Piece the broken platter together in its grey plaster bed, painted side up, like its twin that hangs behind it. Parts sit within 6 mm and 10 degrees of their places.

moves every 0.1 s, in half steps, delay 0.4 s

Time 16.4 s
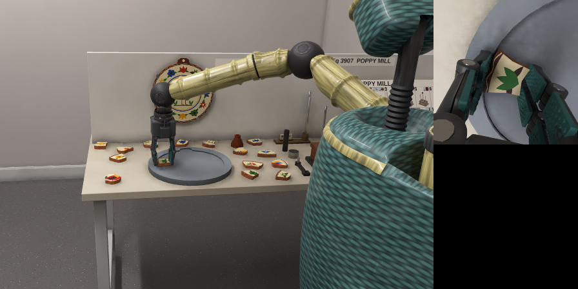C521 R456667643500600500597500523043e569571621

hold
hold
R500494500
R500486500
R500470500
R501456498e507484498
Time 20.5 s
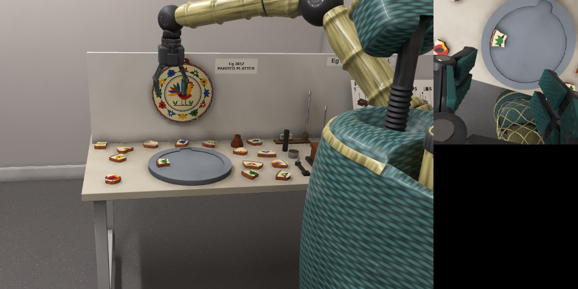C521 R465604644499600500599500517076e569527589

R622500517498522499500e589460492
R621500519500522500500e586464489
R620500517501522498500e585470486
R620500517499522498500e583474486
R622500517499522498500e581476483
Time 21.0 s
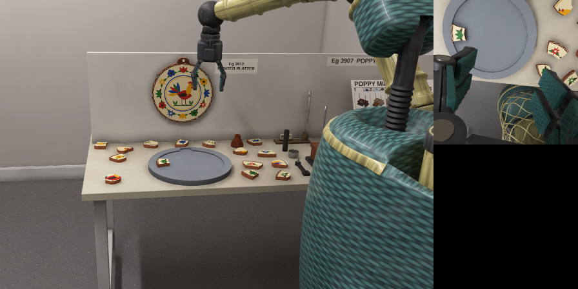C521 R497601649499600500600501497076e594513589

R621498519501522498500e580478483
R620498517501524498500e578482480
R620498517499524498500
R621500519499522498500
R621500519501522498500e574490479
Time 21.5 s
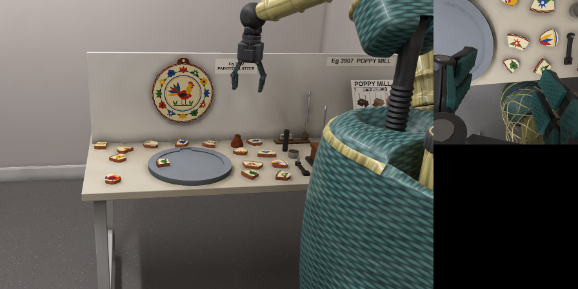C521 R531602654499600500597501476076e619504585

R619498519501522498500
R620498517501522498500
R620500517501522498500e565498474
R619498519501522498500e564502478
R617500518499520498500e558502479
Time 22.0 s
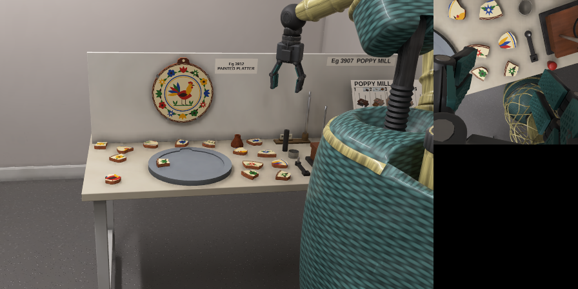C521 R565601659499600500589501455076e641500579

R591500515499516498500e527494476
R564498509501512498500e465474463
R550496508501510498500e431464458
R548494507501510496500e439474466
R566498510501512498500e453482475
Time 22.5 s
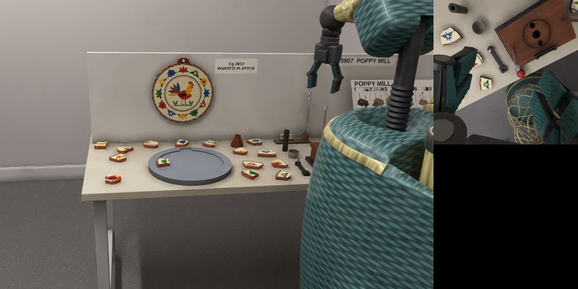C521 R598602664499600499579500438076e661500573

R597502517500518500500e462486479
R614500517501520498500e477490485
R618500516501522498500e469494493
R619502519501522498500e441496504
R617506518499522498500e422502520
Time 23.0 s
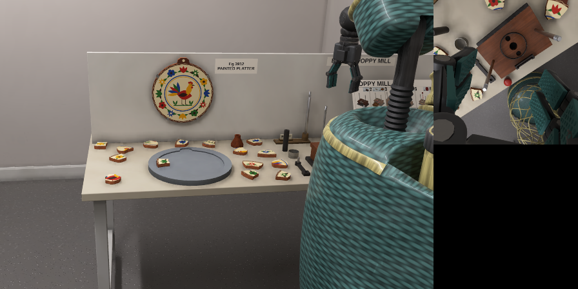C521 R615602667499600499571500429076e650494564

R606518515499520498500e420510536
R589540514501516498500e428520549
R565562512501512498500e463524552
R538576506501508498500
R518582501
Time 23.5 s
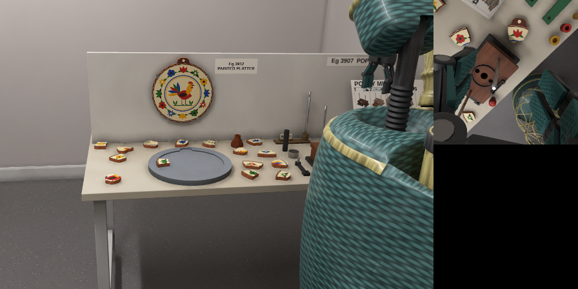C521 R648603672499600499555500416076e639492564

R504580499
R498578499501500498500
R498576499
R499578498
R499578498
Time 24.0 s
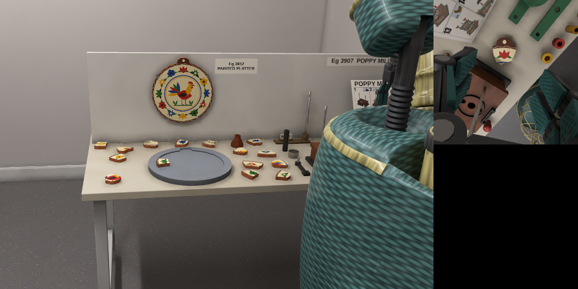C521 R661621674499600499548500412076e632498576

R498576499
R498576499
R500576500
R501578498
R499570498
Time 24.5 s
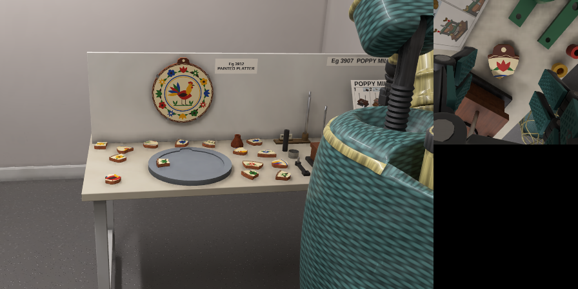C521 R661643674500600499548500412076e633505588

R499552498
R498530499
R499512498
R501502498
hold
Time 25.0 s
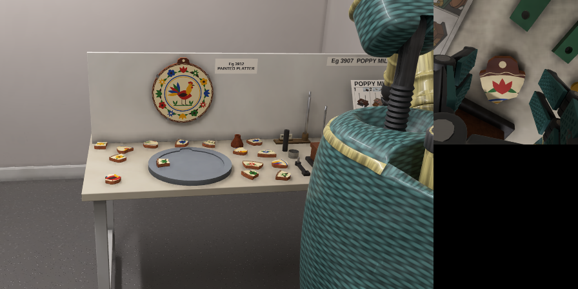C521 R661664674500600499548499412076e636514600

hold
hold
hold
R499496498
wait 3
R496510499
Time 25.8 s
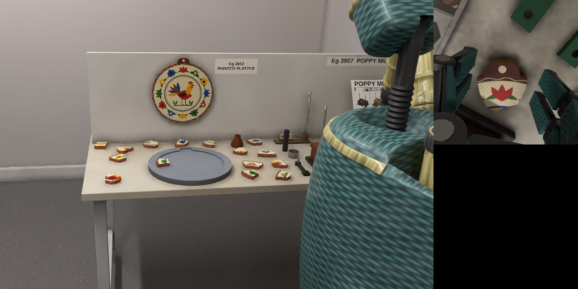C521 R661667674500600500548500412076e637516602

R494518498
R496520499500502500500
R498516499
R498508499
R498500499500500500483
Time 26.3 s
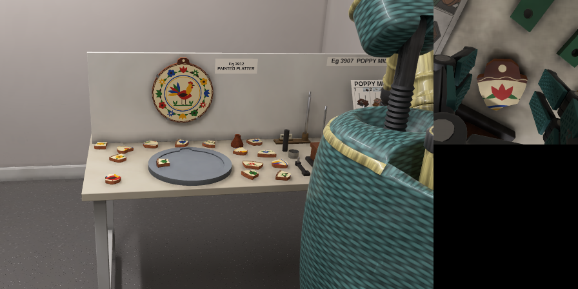C521 R661667674500600500548500412076e637516602

hold
hold
hold
R500496500
R500482500500500500493
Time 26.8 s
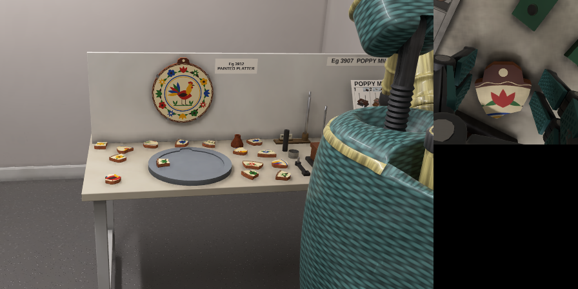C521 R660671674500600500547500412075e637518604

R498464499
R499436498500500500504
R501416498
R500408500
R498410499e491462450
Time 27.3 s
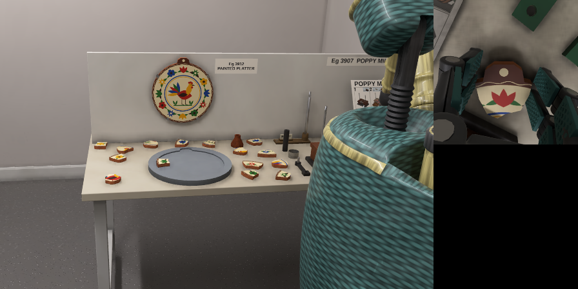C521 R660669674500600499547500412064e637517603

R500412500
R500410500
R498410499
R498410499
R500410500
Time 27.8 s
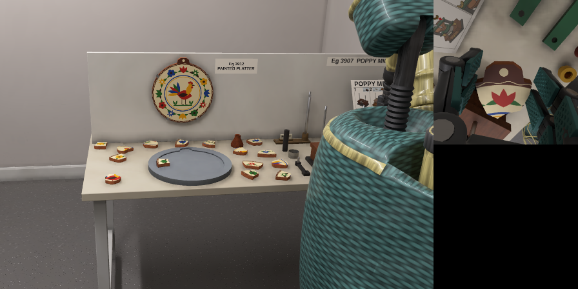C521 R660646674500600500547500412064e634507591

R500412500500498500500
R494410500
R485410500500498500500
R459416499500494500500
R431430502500490500500
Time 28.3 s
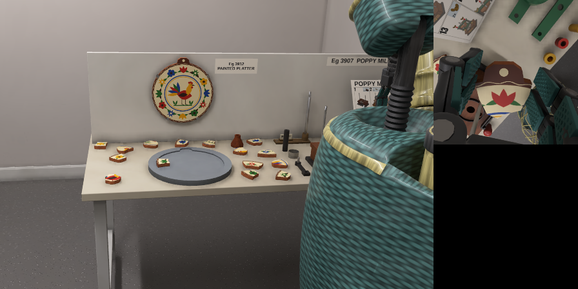C521 R660621674500600500547500412064e631499578

R402456502500486500500
R383480503500482500500
R379494502498480499500
R375498503499480502500
R373500502499482502500
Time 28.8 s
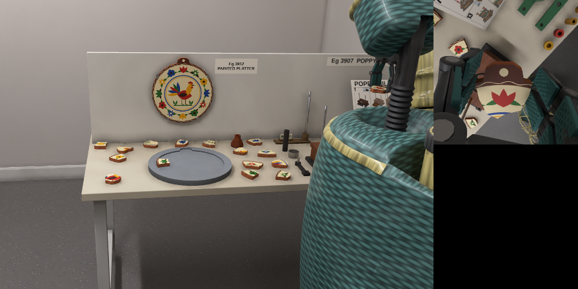C521 R649599674500600500552500415064e625494567

R375500503499482502500
R375498503501480502500
R375500501501480502500
R375500501500482500500
R373500502500482500500
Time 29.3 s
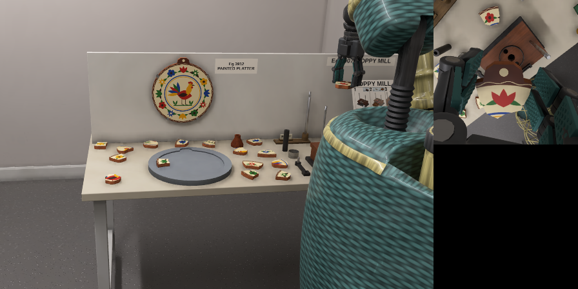C521 R614598674501600499567499426064e610494564

R372500504499480502500
R377498503499480502500
R377498501499482502500
R375500503501482502500
R375500503501480502500
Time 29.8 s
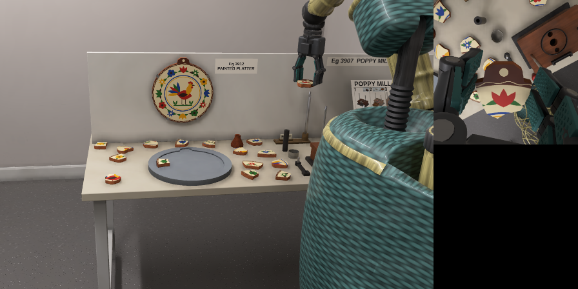C521 R579598675501600500579499439064e596498563

R377500503499480502500
R377500503499482502500
R377498503499482502500
R377498503502480501500
R377500503502480501500
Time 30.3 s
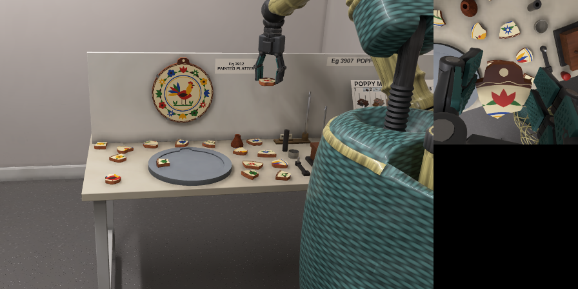C521 R545598675501600500589499455064e582504566

R375500503499482502500
R376500505499482502500
R379506504501480502500
R387516504501482502500
R406538503501486502500
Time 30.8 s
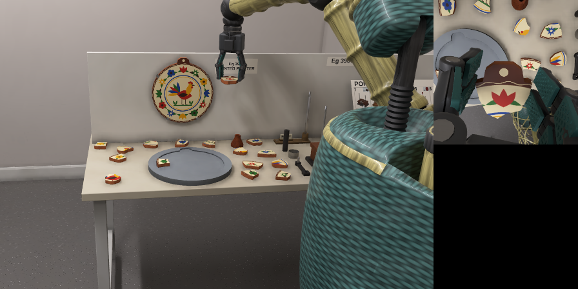C521 R510598676501600500596499472064e568515572

R429562503499490502500
R458576503499494502500
R481580501
R496578501502498501500
R500578500
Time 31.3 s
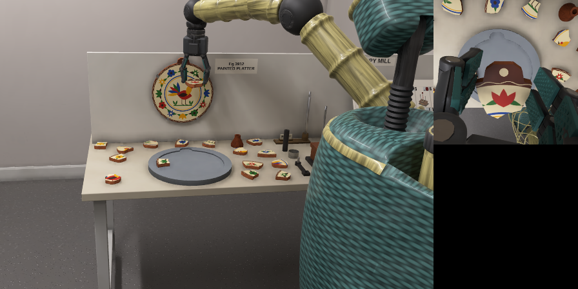C521 R480604676501600500599499488064e554532581

R502580501e502516517
R502580501e506516524
R502578501
R500578500
R499578498
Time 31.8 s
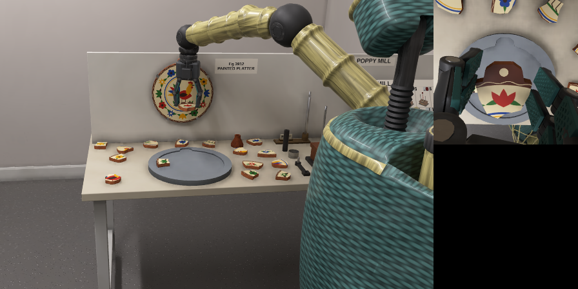C521 R476626676500600500600500490064e549541584

R500578500
R500578500
R500576500
R501560498
R501542498
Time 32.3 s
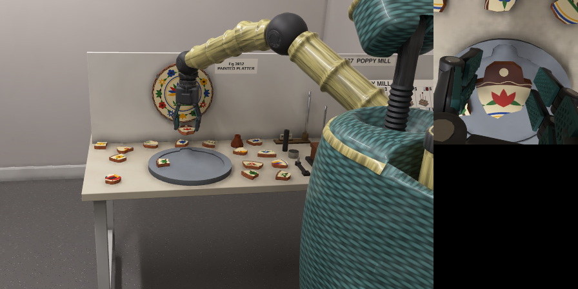C521 R476649676500600500600499490064e547548589

R500518500
hold
hold
R500504500500502500500
R500510500
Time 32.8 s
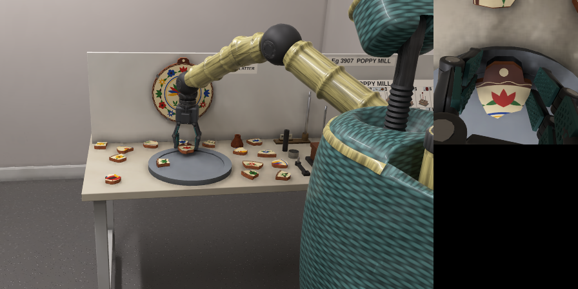C521 R476666676500600500600500490064e545555592

R500512500
R500508500
hold
R500500500
hold
hold
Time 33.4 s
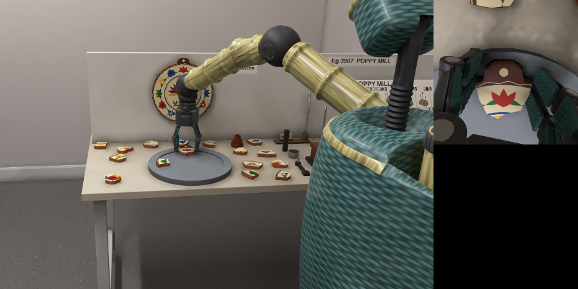C521 R476668676500600500599500490064e544557593

R500500500500500500510
R500500500500500500506
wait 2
R500492500
R499482502
R495472517504498501500
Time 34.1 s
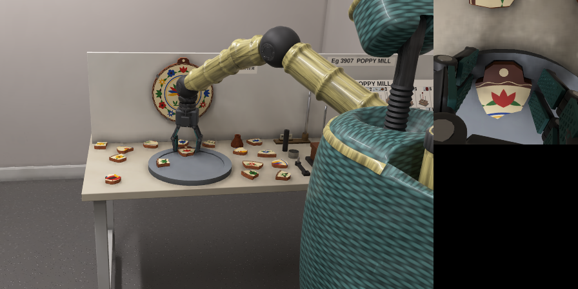C521 R476668677500600500599499489072e544557593

R486470544513494499500
R478482564519492499491
R475498576521490498500
R479510563519492499500
R487518538513496499500
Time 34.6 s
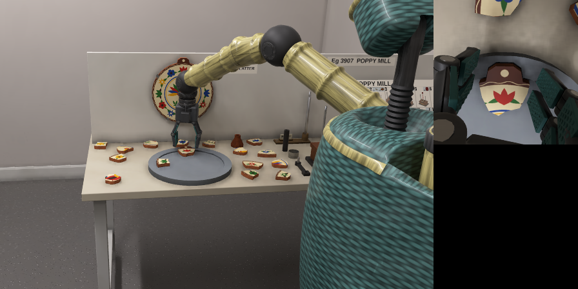C521 R475663680500600502600500491070e545556593

R494516513
hold
hold
R500498500
hold
